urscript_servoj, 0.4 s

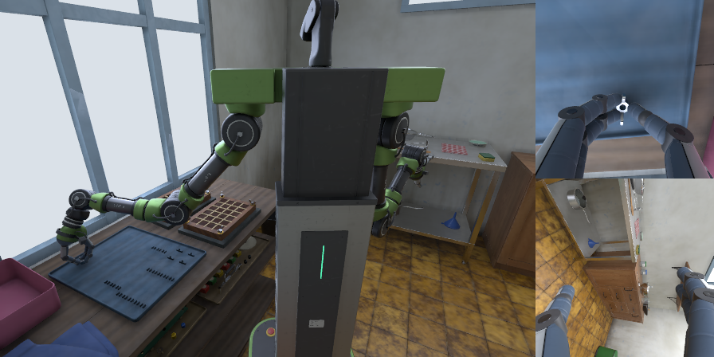R joints 48 2 131 0 -99 0, 432 -608 225, 65 -71 -28, 19 -21 96, 126, tips 0 -75 146, 12 74 147, -12 74 147. L joints 86 35 66 -33 -77 -123, 60 853 34, 0 0 -100, -79 61 0, 6, tips 0 12 146, 12 -12 147, -12 -11 147. Torso joints 538. Base. Camera -767 154 721, 92 -1 -40, -1 -100 -1
servoj([0.8361, 0.0420, 2.2864, 0.0030, -1.7363, 0.0002]) # right
rq_move(0) # right
set_thumb([0.000, -0.075, 0.146]) # right
set_index([0.012, 0.074, 0.147]) # right
set_middle([-0.012, 0.074, 0.147]) # right
servoj([1.5092, 0.6077, 1.1436, -0.5790, -1.3512, -2.1538]) # left
rq_move(242) # left
set_thumb([0.000, 0.012, 0.146]) # left
set_index([0.012, -0.012, 0.147]) # left
set_middle([-0.012, -0.011, 0.147]) # left
set_torso([0.538])
set_base([0.000, 0.000, 0.0000])

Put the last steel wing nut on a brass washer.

servoj([0.8361, 0.0422, 2.2855, 0.0029, -1.7359, 0.0001]) # right
servoj([1.4642, 0.5818, 1.2798, -0.5547, -1.4259, -2.2463]) # left
rq_move(255) # left
set_thumb([0.000, 0.007, 0.143]) # left
set_index([0.012, -0.008, 0.145]) # left
set_middle([-0.012, -0.007, 0.146]) # left
set_base([0.000, 0.000, 0.0002])
